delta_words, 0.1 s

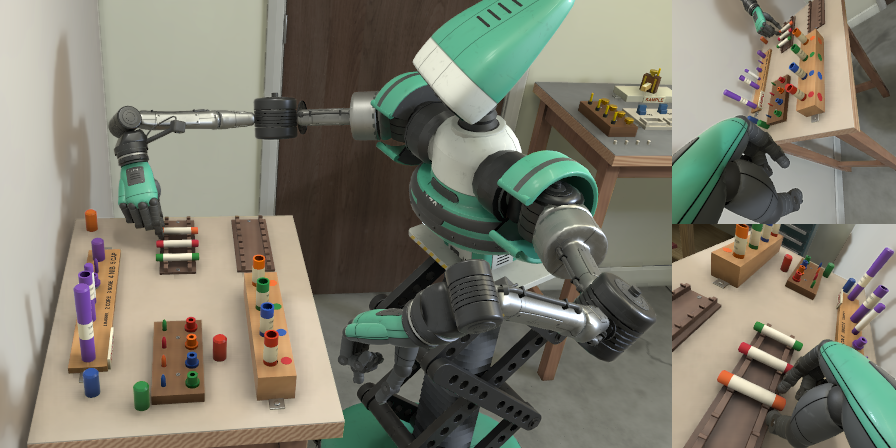R -285 817 1301, 26 97 4, 17 0 -99, 11, tips 15 28 124, 15 65 125, 6 43 74, -10 40 66, -21 39 59. L 102 656 714, -14 98 -11, 66 1 -75, 14, tips 15 -26 125, 15 -67 126, 6 -43 74, -10 -40 66, -22 -39 59. Base. Camera 843, 5 51 86, 100 -9 0

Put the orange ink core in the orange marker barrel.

R down 3 tipaway 0 close 5t500505499i500495499m500500499r500500499l500500500 L right 0 close 1t499500500i500500500m500500501r500500500l500500500 B500500500
